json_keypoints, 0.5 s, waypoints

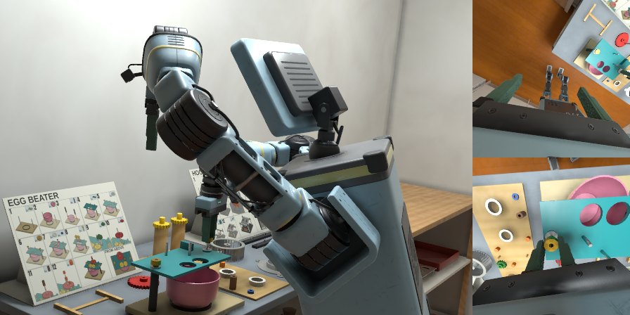R 418 -302 1002, 0 0 -100, 17 99 0, 26. L 406 161 1332, 0 0 -100, 0 -100 0, 110. Base. Camera -104 1510 1544, 24 -96 -16, -96 -26 9
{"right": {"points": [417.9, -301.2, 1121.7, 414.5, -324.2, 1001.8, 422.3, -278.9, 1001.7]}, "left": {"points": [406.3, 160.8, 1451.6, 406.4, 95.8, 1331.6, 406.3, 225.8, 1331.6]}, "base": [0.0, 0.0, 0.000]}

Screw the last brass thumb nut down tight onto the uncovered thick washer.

{"right": {"points": [417.9, -301.3, 1110.8, 416.8, -311.5, 990.8, 420.2, -291.8, 990.7]}, "left": {"points": [406.0, 160.6, 1452.3, 405.9, 95.6, 1332.3, 405.9, 225.6, 1332.3]}, "base": [-0.4, 0.5, 0.000]}
